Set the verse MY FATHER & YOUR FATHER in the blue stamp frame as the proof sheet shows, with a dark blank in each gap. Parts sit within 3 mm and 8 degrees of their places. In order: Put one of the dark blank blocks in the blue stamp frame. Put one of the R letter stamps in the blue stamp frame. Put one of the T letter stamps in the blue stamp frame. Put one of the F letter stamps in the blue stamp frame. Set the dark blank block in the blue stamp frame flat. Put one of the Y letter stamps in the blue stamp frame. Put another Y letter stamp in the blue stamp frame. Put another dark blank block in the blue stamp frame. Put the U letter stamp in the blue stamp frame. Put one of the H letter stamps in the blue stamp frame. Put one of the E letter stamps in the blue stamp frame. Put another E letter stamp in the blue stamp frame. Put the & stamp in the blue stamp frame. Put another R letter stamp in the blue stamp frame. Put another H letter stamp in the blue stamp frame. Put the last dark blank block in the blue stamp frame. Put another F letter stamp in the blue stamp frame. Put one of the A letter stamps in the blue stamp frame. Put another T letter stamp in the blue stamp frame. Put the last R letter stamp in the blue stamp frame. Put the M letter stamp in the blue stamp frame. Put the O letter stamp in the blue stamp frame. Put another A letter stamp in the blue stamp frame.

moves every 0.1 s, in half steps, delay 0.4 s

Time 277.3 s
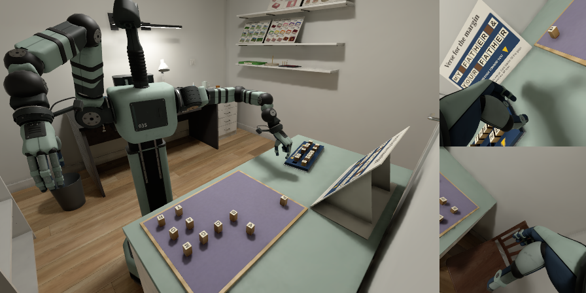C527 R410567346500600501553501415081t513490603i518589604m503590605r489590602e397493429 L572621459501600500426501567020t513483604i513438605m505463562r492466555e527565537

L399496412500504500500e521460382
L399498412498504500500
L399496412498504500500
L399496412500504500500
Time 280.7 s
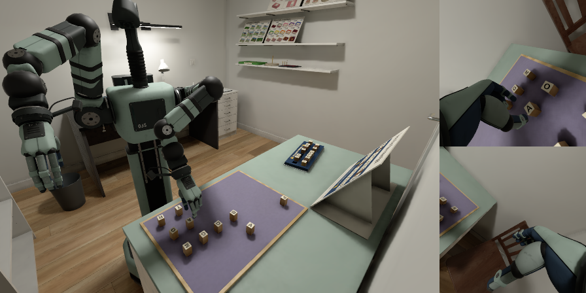C527 R410567346500600501553501415081t513490603i518589604m503590605r489590602e397492429 L475624373500600500437500577020t513483604i513438605m505463562r492466555e493539435

L502506504t500497500i500504500m500500501
Lt500498501r500500501
Li500504500
L500500502t500497500i500503500
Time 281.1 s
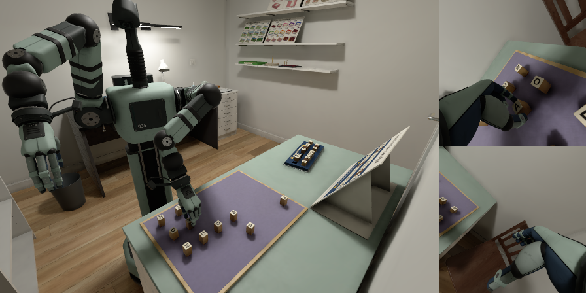C527 R410567346500600501553501415081t513490603i518589604m503590605r489590602e397492429 L475633372500600500436500577015t513480604i513442605m505463562r492466555e491544433

Lt500499500i500501500
L500496502t500493498i501507498m500500499r500500498
L500488502t501487496i502513496m500500497
L502476504t501484495i502515495r500500497
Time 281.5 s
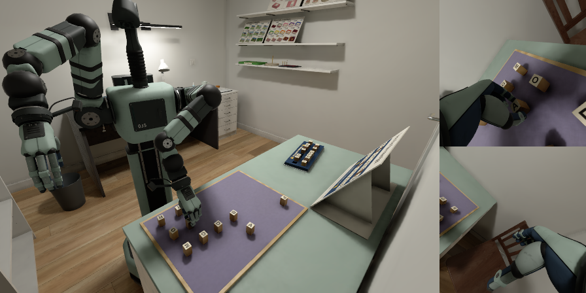C527 R410567346500600501553501415081t513490603i518589604m503590605r489590602e397492429 L475634373500600500436500577010t513477605i513446605m505463562r492466556e491545432

L505458507m500500497
L513446513t502484495i503515494m500500497r500500498
L532444534500498500500r500500498e541464533
L558454553500496500500m500500497r500500498
L581470569
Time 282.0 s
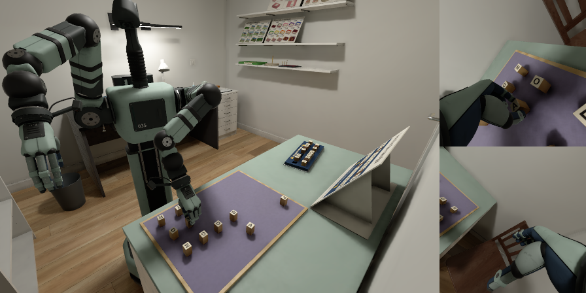C527 R410567346500600501553501415081t513490603i518589604m503590605r489590602e397492429 L475631373500600500436500577007t513475604i513448605m505463560r492466554e491543433

L595484583500496500500i501514495m500500498r500500498
L597496589m500500498r500500498
L597498589502496500500e586500592
L599500590502494500500m500499498r500499498
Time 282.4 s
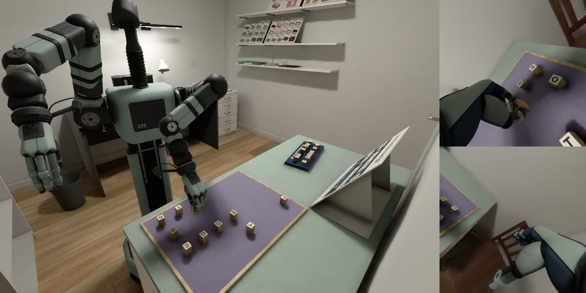C527 R410567346500600501553501415081t513490603i518589604m503590605r489590602e397493429 L481621378500600500435500576007t513475604i514448605m505463557r492466551e499536439

L599500590500494500500
L597500589500496500500
L597500589500496500500
L597500589502496500500r500499499e547540638
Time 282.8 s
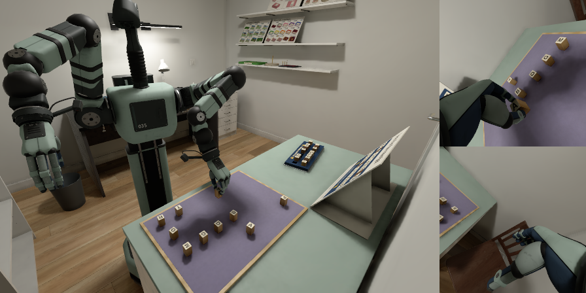C527 R410567346500600501553501415081t513490603i518589604m503590605r489590602e397493429 L502619396500600500433500575007t513475604i513448605m506463554r492466549e517532457

L597498587502494500500
L597500587
L595500587500496500500
L595500587500496500500
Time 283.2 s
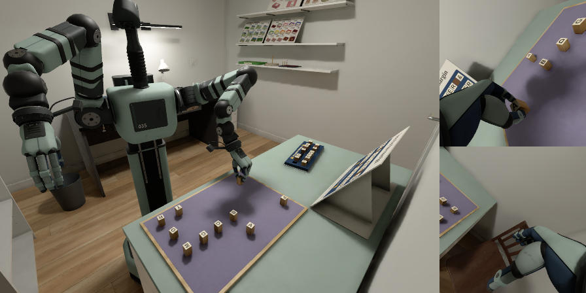C527 R410567346500600501553501415081t513490603i518589604m503590605r489590602e397493429 L523619415500600500431500572007t513475604i513448605m506462553r492465548e531535483

L595500587500496500500
L597500587500496500500
L595498587500496500500
L595498585500496500500
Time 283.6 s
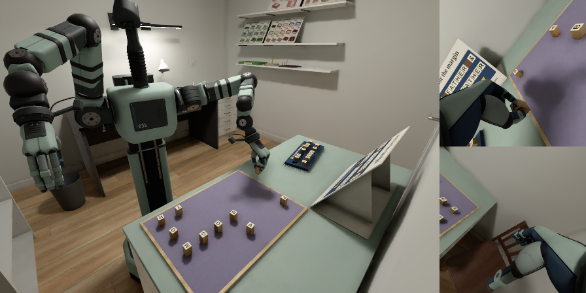C527 R410567346500600501553501415081t513490603i518589604m503590605r489590602e397493429 L542619431500600500429500570007t513475604i513448605m506462553r492464547e535546513

L593500585502496498500
L597498587502494498500
L595498587
L597498587500496500500
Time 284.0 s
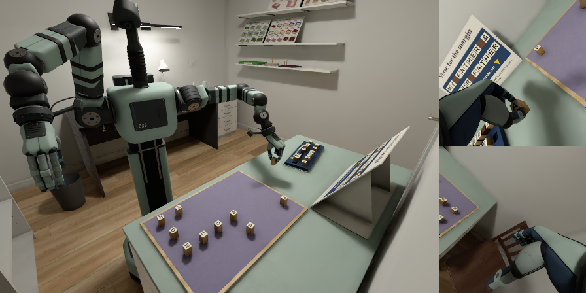C527 R410567346500600501553501415081t513490603i518589604m503590605r489590602e397493429 L565619452499600499426500567007t513475604i513448605m506462553r492464547e530562533

L597498585500496498500
L590498581500494498500
L580502573
L564506560500496498500
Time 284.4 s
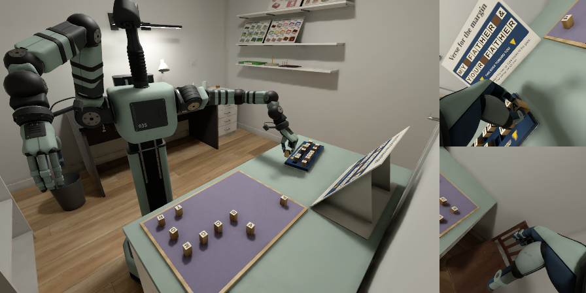C527 R410567346500600501553501415081t513490603i518589604m503590605r489590602e397493429 L583619467499600500424499565007t513475604i513448605m506462553r492464547e526569538

L547512546
L525526527
L509538511
L500532504
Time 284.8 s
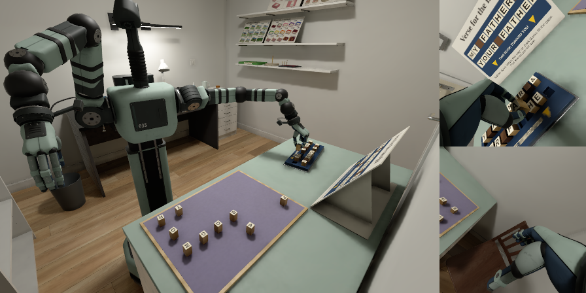C527 R411567346500600501553501415081t513490603i518589604m503590605r489590602e397493429 L605620487499600500422500563007t513475604i513448605m506462553r492464547e529564535

L496520502
L496508500
hold
hold
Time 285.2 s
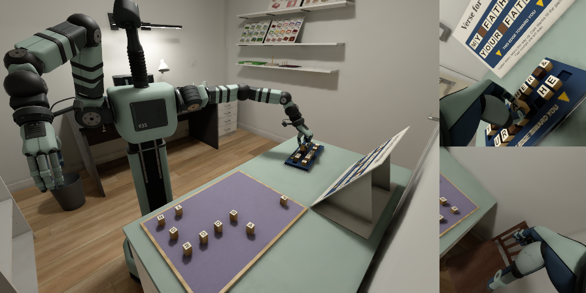C527 R410567346500600501553501415081t513490603i518589604m503590605r489590602e397493429 L613626493500600500422500562007t513475604i513448605m506462553r492464547e531561530

hold
hold
hold
L494494499
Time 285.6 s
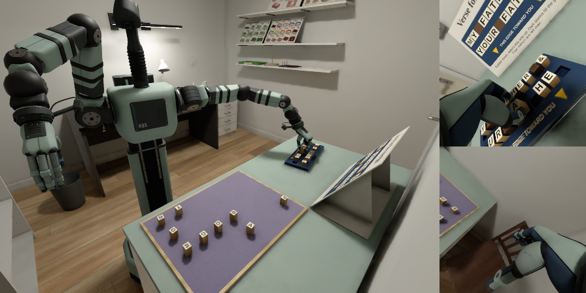C527 R410567346500600501553501415081t513490603i518589604m503590605r489590602e397493429 L613629493500600500421500562007t513475604i513448605m506462553r492464547e531561530

L492494499
hold
hold
hold
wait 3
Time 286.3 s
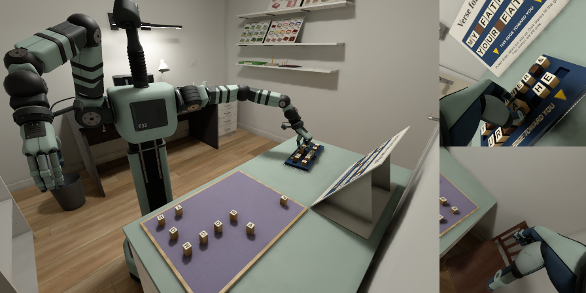C527 R410567346500600501553501415081t513490603i518589604m503590605r489590602e397493429 L612628493500600500421500562007t513475604i513448605m506462553r492464547e531562531

L496500500
L498502500500498500500
L498504500
L498506500
L496508502
L496506502
L496506502
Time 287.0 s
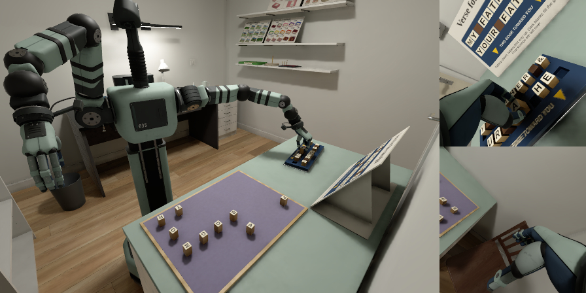C527 R410567346500600501553501415081t513490603i518589604m503590605r489590602e397493429 L612629493500600500421500562007t513475604i513448605m506462553r492464547e531561530

L498508502
L498508502
L496506502
L496504500
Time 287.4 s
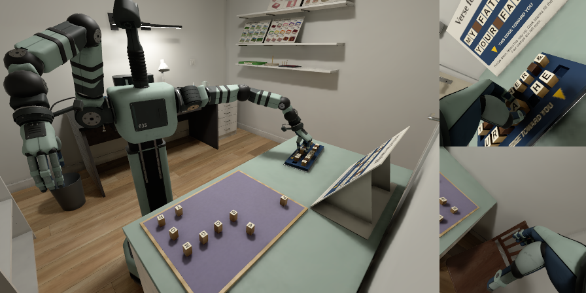C527 R410567346500600501553501415081t513490603i518589604m503590605r489590602e397493429 L612631493500600500421500561007t513475604i513448605m506462553r492464547e531562530

hold
hold
hold
Lt500492498i501508498
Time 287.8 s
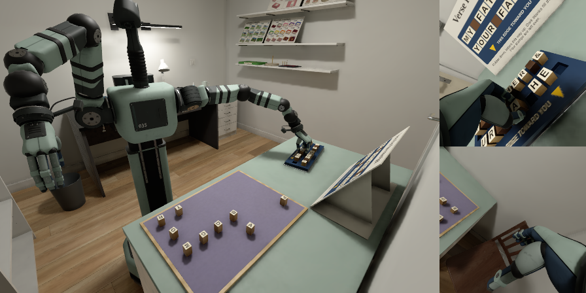C527 R410567346500600501553501415081t513490603i518589604m503590605r489590602e397493429 L612633493500600500421500561007t513475604i513448605m506462553r492464547e531562530

L496500502t500499500i500501500
Lt500501500i500499500
hold
L498496502t500501500i500499500
L498492500t500501500
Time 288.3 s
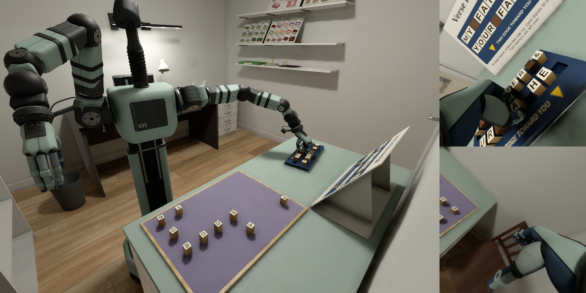C527 R410567346500600501553501415081t513490603i518589604m503590605r489590602e397493429 L612633493500600500421500561008t513475604i513447605m506462553r492464547e531562529

L498482500t500503500i500497500
L494472499
L489460495m500501502r500501502
L482450484i500499500m500501505r500501504
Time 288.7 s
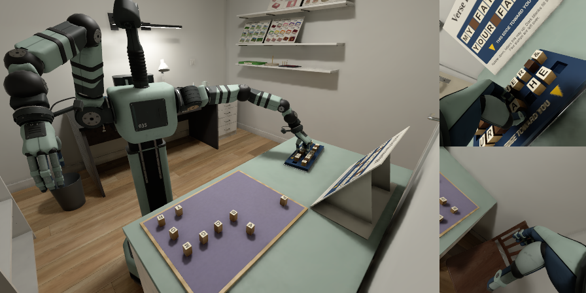C527 R411567346500600501553501415081t513490603i518589604m503590605r489590602e397493429 L612634493500600500421500561011t513477604i513446605m506462553r492464547e531562529

L462452465500502500500t500504500i500495500r500501505
L440462445m500500505r500501505
L422476427500504500500m500500505r500501504
L411486415500504500500r500500503
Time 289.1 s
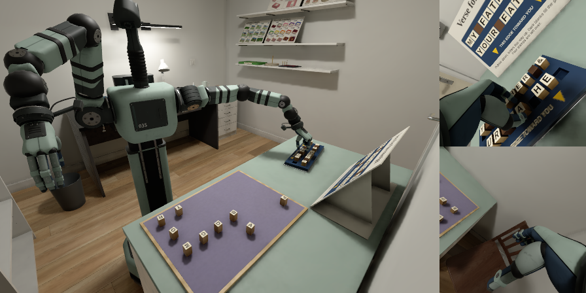C527 R410567346500600501553501415081t513490603i518589604m503590605r489590602e397493429 L611628492500600500421500561014t513480604i513443605m506463554r492465548e531562531

L403494413500506500500r500500502
L403496413
L399498412500504502500
L399498412500506500500
